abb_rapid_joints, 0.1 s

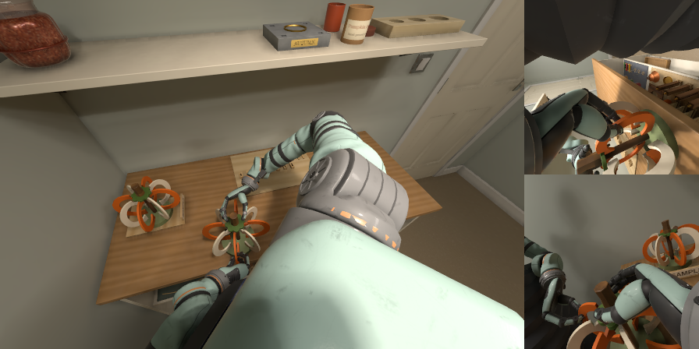R joints 28 72 -75 82 -28 75 100, 275 -278 174, -57 75 -34, 80 60 0, 39, tips 13 14 104, 18 65 105, 3 65 105. L joints 25 8 -77 95 46 -41 -64, 206 -192 116, 52 -52 -68, 72 69 2, 1, tips 11 -30 105, 17 -43 105, 1 -43 105. Torso joints 436. Base. Head -57 49. Camera 34 -68 746, 36 -55 -76, -84 -55 0
T_ROB_R: MoveAbsJ [27.6,71.6,-75.3,82.0,-28.2,74.7,100.0], vmax, fine, tool0;
T_ROB_R: g_MoveTo 38.9;
T_ROB_R: Set_thumb [13.1,13.6,104.5];
T_ROB_R: Set_index [18.3,65.2,105.5];
T_ROB_R: Set_middle [3.4,65.2,105.1];
T_ROB_L: MoveAbsJ [25.3,8.2,-77.0,95.4,46.4,-41.2,-63.7], vmax, fine, tool0;
T_ROB_L: g_MoveTo 1.2;
T_ROB_L: Set_thumb [11.4,-29.6,104.7];
T_ROB_L: Set_index [17.0,-43.5,104.6];
T_ROB_L: Set_middle [1.1,-43.2,105.3];
Set_torso [436.0];
Set_base [0.0,0.0,0.0];
Set_head [-57.0,49.0];

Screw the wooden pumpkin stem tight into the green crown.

T_ROB_R: MoveAbsJ [30.1,70.2,-76.6,79.9,-31.8,78.5,99.8], vmax, fine, tool0;
T_ROB_R: g_MoveTo 29.0;
T_ROB_R: Set_thumb [13.1,18.6,104.5];
T_ROB_R: Set_index [17.3,60.3,105.5];
T_ROB_R: Set_middle [3.4,60.3,105.1];
T_ROB_L: MoveAbsJ [25.3,8.1,-77.0,95.2,46.5,-41.0,-63.8], vmax, fine, tool0;
T_ROB_L: g_MoveTo 0.0;
T_ROB_L: Set_thumb [14.0,-46.3,98.7];
T_ROB_L: Set_index [17.3,-39.3,102.8];
T_ROB_L: Set_middle [3.8,-33.5,100.1];
